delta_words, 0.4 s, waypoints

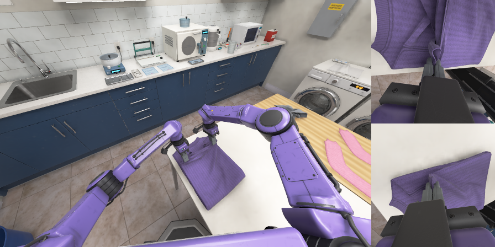R 170 637 440, 28 92 -26, 47 -37 -80, 6. L -2 637 329, 27 93 -26, 47 -36 -80, 7. Base. Camera 1525, 0 73 68, 100 0 0

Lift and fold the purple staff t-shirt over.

R left 1 down 4 away 2 tipaway 0 close 2 L left 1 down 4 away 2 tipaway 0 open 1 B500500500
